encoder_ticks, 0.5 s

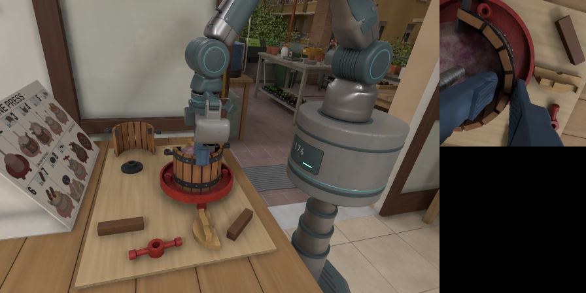R joints -7 37 109 0 34 15, 551 61 154, 0 0 -100, 14 99 0, 20. Torso joints 289. Base. Camera 730 584 466, -35 -82 -44, -93 36 7
1972,2474,3284,2049,2432,2216,20,289,0,0,2048

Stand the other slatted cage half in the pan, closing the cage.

1980,2385,3262,2048,2541,2241,29,289,0,0,2048
